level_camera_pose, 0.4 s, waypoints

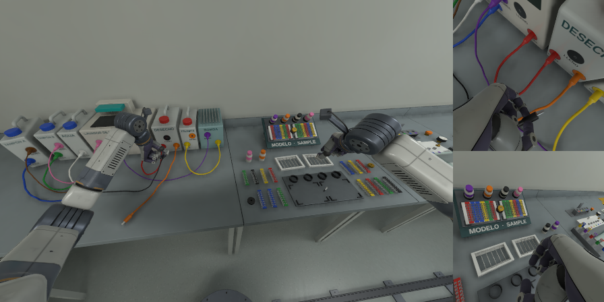R 341 386 397, -22 96 19, 67 1 74, 13, tips 17 27 106, 17 67 108, 6 44 74, -10 40 66, -21 39 59. L -269 484 481, 64 76 12, 77 -62 -17, 0, tips 17 -38 105, 18 -58 107, 6 -45 63, -10 -43 56, -22 -41 51. Base. Head 0 43. Camera 582, 0 68 73, 100 0 0
R585596349478596519567501574013t500500500i500500500m500500500r500500500l500500500 L433621370564576512577438483000t500500500i500500500m500500500r500500500l500500500 B500500500 E500500

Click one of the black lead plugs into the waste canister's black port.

R585596349478596519567501574014t500500501l500501499 L428623381565569533570429509000t504475479i507528478m500501501
